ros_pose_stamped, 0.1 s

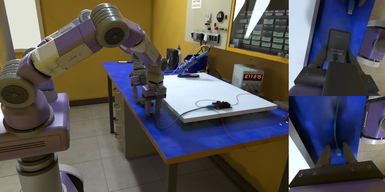R 507 -55 17, -1 13 -99, -100 -7 0, 36. L 512 99 18, 2 -34 -94, -100 -7 0, 61. Camera 198 -883 419, 29 89 -35, 95 -31 0
right_pose: {position: {x: 0.5073, y: -0.0546, z: 0.0168}, orientation: {x: -0.731, y: 0.679, z: 0.046, w: 0.044}}
right_gripper: {position: 0.0365}
left_pose: {position: {x: 0.5116, y: 0.0992, z: 0.0180}, orientation: {x: 0.721, y: -0.671, z: 0.127, w: 0.118}}
left_gripper: {position: 0.0615}

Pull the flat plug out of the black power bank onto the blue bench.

right_pose: {position: {x: 0.5061, y: -0.0460, z: 0.0136}, orientation: {x: -0.731, y: 0.679, z: 0.046, w: 0.043}}
left_pose: {position: {x: 0.5116, y: 0.0991, z: 0.0180}, orientation: {x: 0.721, y: -0.671, z: 0.128, w: 0.119}}
left_gripper: {position: 0.0518}
